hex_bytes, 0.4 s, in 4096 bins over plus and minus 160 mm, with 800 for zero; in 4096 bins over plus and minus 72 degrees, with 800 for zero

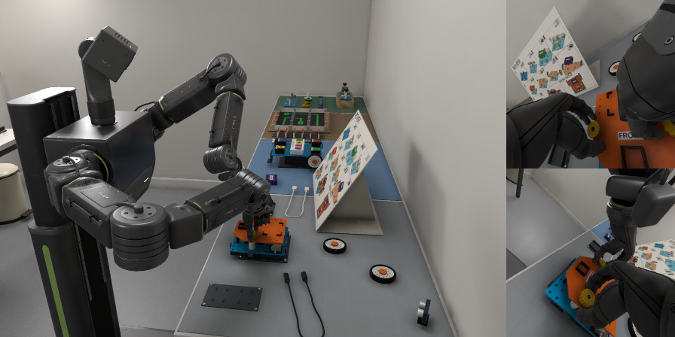R -12 569 939, 0 100 0, 14 0 99, 33, tips 12 17 104, 20 62 105, 6 62 105, -8 34 56, -18 33 50. L 5 567 1042, 0 100 0, -92 0 -39, 33, tips 13 -16 105, 20 -62 105, 5 -62 105, -8 -34 56, -18 -33 51. Base. Camera 645, -1 38 92, 100 1 0

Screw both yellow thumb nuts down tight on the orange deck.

8038067F88047F964B97E80080080080080080080080080080080080080080080080080080080080080095F800800800800800800800800800800800800800800800800800800
